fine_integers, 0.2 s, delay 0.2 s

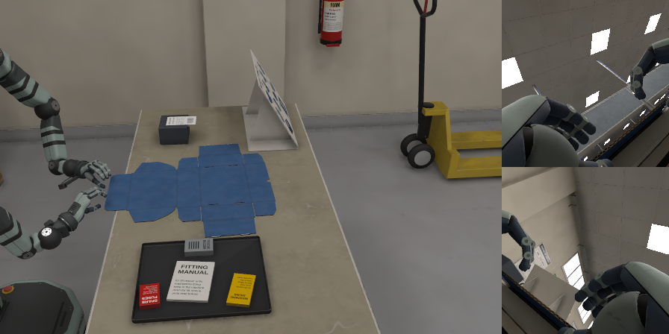R 452 -106 12, 61 70 -37, 25 26 93, 31, tips 12 18 104, 18 61 105, 3 61 105, -10 61 102. L 445 16 7, 69 -62 -38, -28 25 -93, 30, tips 13 -18 105, 18 -61 106, 4 -60 106, -10 -61 102. Base. Camera 862 -1592 975, 5 86 -50, 100 -7 -1
45175,-10591,1183,8299,21667,14866,3050,1241,1769,10443,1759,6053,10541,348,6104,10479,-1039,6127,10230,44452,1596,745,-9231,20920,-14075,2969,1287,-1847,10465,1760,-6133,10580,352,-6018,10556,-1041,-6116,10222,0,0,0

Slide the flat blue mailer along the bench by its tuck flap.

49086,-10450,1103,8329,21681,14842,1758,1243,2333,10442,1758,5254,10542,349,5564,10479,-1039,5324,10230,48404,1830,629,-9246,20933,-14064,1341,1295,-2619,10465,1760,-5249,10578,353,-5107,10557,-1040,-5314,10222,5,7,1
